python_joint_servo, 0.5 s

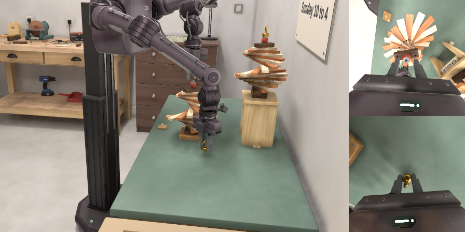R joints 86 32 -123 69 -55 8 -116, 550 -256 33, 0 0 -100, 92 -39 0, 25. L joints 108 6 -102 99 -70 10 129, 426 -87 262, 10 -14 -99, 83 56 0, 37. Torso joints 827. Base. Camera 924 -1475 627, -36 87 -34, 92 39 2
right.servo_j([1.500, 0.555, -2.153, 1.212, -0.961, 0.145, -2.020])
right.gripper.move(0.025)
left.servo_j([1.882, 0.100, -1.776, 1.723, -1.214, 0.169, 2.248])
left.gripper.move(0.037)
torso.move(0.827)
base.move(0.000, 0.000, 0.000)

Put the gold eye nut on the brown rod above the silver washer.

right.servo_j([1.791, 0.690, -2.169, 1.624, -1.119, 0.130, -2.272])
right.gripper.move(0.000)
left.servo_j([1.882, 0.346, -1.814, 1.941, -1.199, 0.120, 2.205])
left.gripper.move(0.044)
